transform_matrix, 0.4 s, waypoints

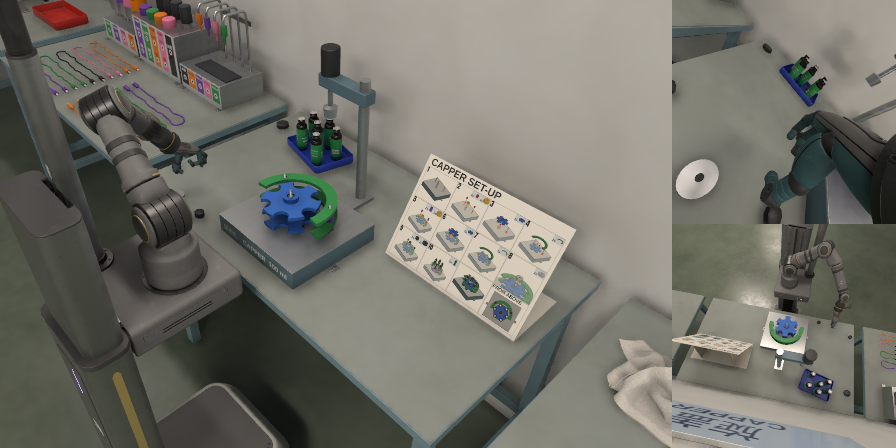R 344 389 109, 0 0 -100, 99 -17 0, 34, tips 13 8 93, 13 71 93, 5 36 62. Base. Camera -339 -947 1082, 54 56 -63, 73 -69 1
matrix: 0.171 0.985 0.001 0.344 0.985 -0.171 0.004 0.389 0.004 0.001 -1.000 0.109; gripper: 0.034; thumb: 0.013 0.008 0.093; index: 0.013 0.071 0.093; middle: 0.005 0.036 0.062
base: 0.000 0.000 0.000

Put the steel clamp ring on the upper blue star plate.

matrix: 0.185 0.983 -0.002 0.302 0.983 -0.185 0.001 0.440 0.000 -0.002 -1.000 0.033; gripper: 0.035; thumb: 0.013 0.007 0.093
